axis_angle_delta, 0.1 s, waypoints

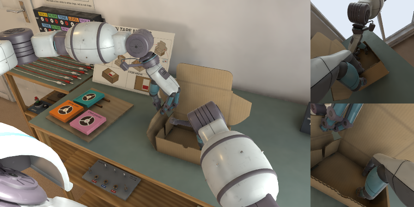R 689 -258 23, 0 1 -100, 99 12 1, 28, tips 21 24 154, 22 91 155, 9 54 93. L 690 -78 126, 0 14 -99, -9 99 14, 0, tips 23 -44 152, 31 -61 154, 7 -61 154. Base. Camera 56 -500 710, 66 47 -59, 54 -84 -6

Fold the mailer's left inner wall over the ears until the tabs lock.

right position: 0.0 -0.1 -1.3; rotation: 0.06 -0.05 -1.00 0.7; gripper: 1.2; thumb: 0.2 0.9 0.0; index: 0.0 -0.5 0.0; middle: 0.0 0.0 0.0
left position: 0.2 -2.7 0.2; rotation: 0.99 0.14 0.01 4.5; thumb: 0.2 -2.5 -0.9; index: -0.3 1.8 -0.8; middle: 0.0 0.9 -0.5
base: 0.0 0.0 0.0
